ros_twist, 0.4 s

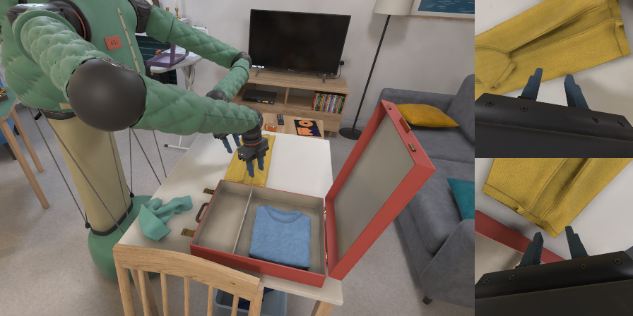R 722 -137 73, 17 5 -98, 55 83 14, 41. L 605 -14 81, 35 5 -93, -50 -83 -23, 40. Base. Camera 815 -924 668, -17 81 -57, 97 23 3

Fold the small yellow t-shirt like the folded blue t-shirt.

right_twist: {linear: {x: 0.021, y: -0.008, z: -0.011}, angular: {x: 0.04, y: 0.27, z: 0.61}}
right_gripper: {position: 0.041}
left_twist: {linear: {x: 0.008, y: -0.128, z: -0.016}, angular: {x: -0.07, y: 0.18, z: 0.55}}
left_gripper: {position: 0.040}
cmd_vel: {linear: {x: 0.000, y: 0.000}, angular: {z: 0.000}}
